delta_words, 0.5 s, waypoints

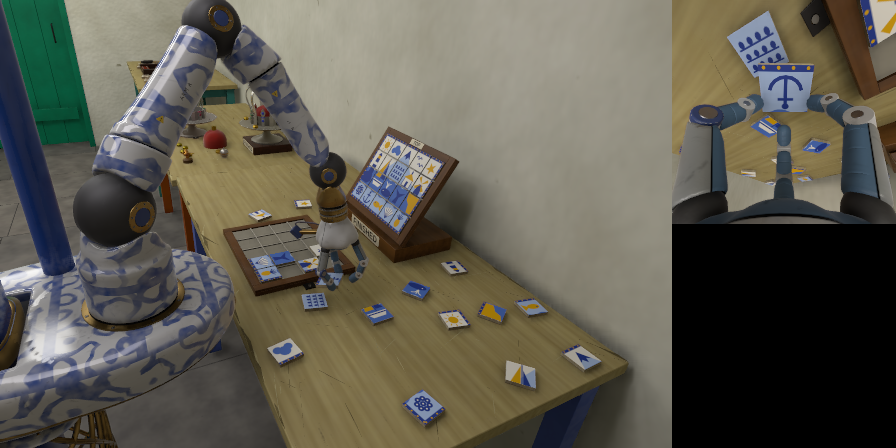R 39 560 809, 17 99 -5, 67 -8 74, 46, tips 0 -35 146, 31 20 147, -19 11 144. Base. Camera 626, 2 47 88, 100 -4 0

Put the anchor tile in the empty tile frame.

R left 136 up 1 away 141 ccw 24 close 15t500510498i491486496m500500500 B500500500
